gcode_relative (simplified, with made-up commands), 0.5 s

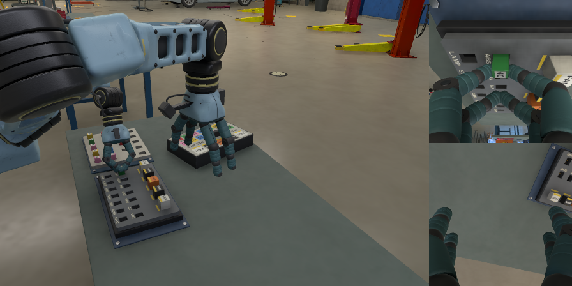R 331 -397 274, 0 0 -100, 0 100 0, 112, tips 19 -66 131, 19 66 131, -19 66 131, -19 -66 131. L 352 4 47, -14 -42 -90, 95 -31 0, 12, tips 19 14 129, 19 -14 130, -19 -5 127, -19 4 127. Base. Camera -57 -840 599, 61 64 -46, 73 -68 2

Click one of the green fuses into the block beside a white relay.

T1 G91 G1 X-0.4 Y0.1 Z0.2
T2 G91 G1 X-0.3 Y-0.5 Z-7.7 A0.0 B0.0 C0.0 S0.4
T2 M100 (index) 0.0 0.0 -1.1
